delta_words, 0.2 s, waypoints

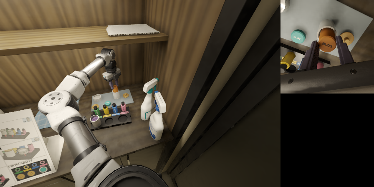R -182 450 582, -1 100 1, 61 0 79, 34. Base. Camera 648, 0 67 74, 100 0 0

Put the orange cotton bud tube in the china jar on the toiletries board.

R down 6 close 3
